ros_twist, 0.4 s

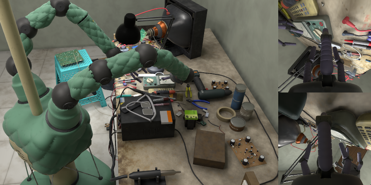R 690 -276 59, 46 69 -56, -61 -22 -76, 102. L 563 -149 71, 55 -31 -78, -63 45 -63, 62. Camera -452 -1010 1022, 59 51 -63, 64 -77 -2

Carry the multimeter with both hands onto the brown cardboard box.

right_twist: {linear: {x: -0.009, y: -0.011, z: 0.002}, angular: {x: 0.02, y: 0.06, z: -0.03}}
right_gripper: {position: 0.102}
left_twist: {linear: {x: 0.013, y: -0.021, z: -0.074}, angular: {x: 0.09, y: -0.14, z: -0.35}}
left_gripper: {position: 0.062}
